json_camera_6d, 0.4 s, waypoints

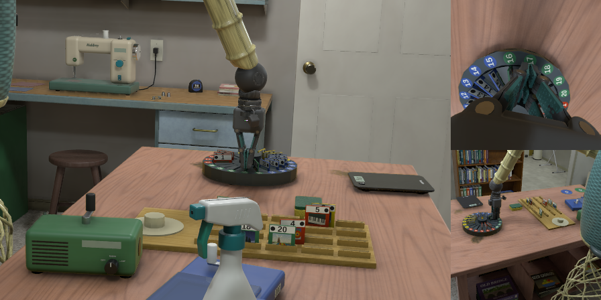R 59 29 1972, -4 98 22, -99 -8 14, 2. Base. Camera 1271, 4 -98 -21
{"arm": {"position": [0.059, 0.029, 1.972], "rotation": [-0.152, 0.207, -0.967, -0.987, -0.075, 0.139], "gripper": 0.002}, "base": [0.000, 0.000, 0.000]}

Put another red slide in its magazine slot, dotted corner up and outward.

{"arm": {"position": [0.060, 0.018, 1.967], "rotation": [-0.148, 0.208, -0.967, -0.988, -0.071, 0.136], "gripper": 0.017}, "base": [0.000, 0.000, 0.000]}
